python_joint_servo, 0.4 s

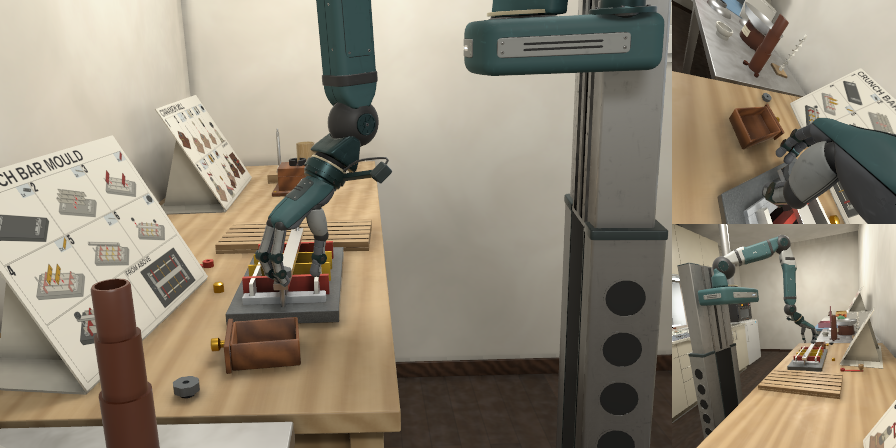R joints -40 64 118 -40 0, 402 303 82, 1 0 -100, 77 64 1, 39, tips 16 20 124, 24 74 125, 6 75 125. Torso joints 869. Base. Camera 183 1248 412, 16 -95 -26, -99 -15 -5
arm.servo_j([-0.692, 1.124, 2.064, -0.697, -0.003])
arm.gripper.move(0.039)
arm.move_thumb(0.016, 0.020, 0.124)
arm.move_index(0.024, 0.074, 0.125)
arm.move_middle(0.006, 0.075, 0.125)
torso.move(0.869)
base.move(0.000, 0.000, 0.000)

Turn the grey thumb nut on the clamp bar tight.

arm.servo_j([-0.641, 1.129, 2.042, -0.681, 0.001])
arm.gripper.move(0.040)
arm.move_thumb(0.016, 0.019, 0.124)
